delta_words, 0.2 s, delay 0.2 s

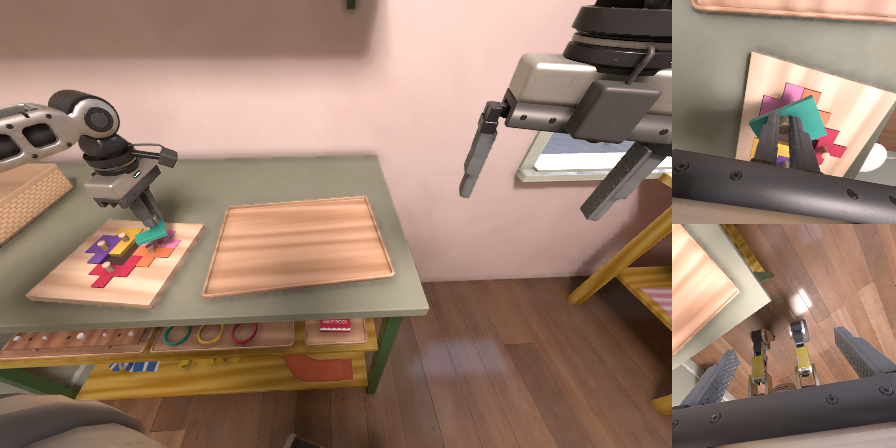R 204 158 219, 0 100 0, 95 0 -32, 110. L -380 343 393, -3 100 3, -4 3 -100, 13. Base. Camera 1251, 0 68 74, 100 0 0

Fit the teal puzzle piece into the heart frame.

R right 0 L left 58 down 16 near 24 tipnear 1 cw 32 tipleft 2 close 3
